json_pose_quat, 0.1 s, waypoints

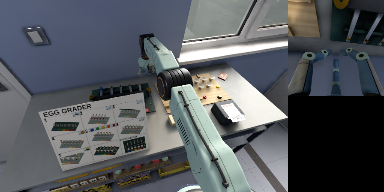R 756 -5 115, 20 0 -98, 45 89 9, 27, tips 0 -21 146, 19 11 146, -19 11 147. Base. Head -15 48. Camera 45 189 704, 65 -17 -74, -26 -97 0
{"arm": {"position": [0.756, -0.005, 0.115], "rotation": [0.096, 0.235, 0.967, 0.022], "gripper": 0.027, "thumb": [0.000, -0.021, 0.146], "index": [0.019, 0.011, 0.146], "middle": [-0.019, 0.011, 0.147]}, "base": [0.000, 0.000, 0.000], "head": [-0.261, 0.838]}

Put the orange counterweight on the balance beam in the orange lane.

{"arm": {"position": [0.752, -0.019, 0.115], "rotation": [0.089, 0.237, 0.967, 0.019], "gripper": 0.032, "thumb": [0.000, -0.024, 0.146], "index": [0.020, 0.012, 0.146], "middle": [-0.021, 0.012, 0.147]}, "head": [-0.265, 0.827]}
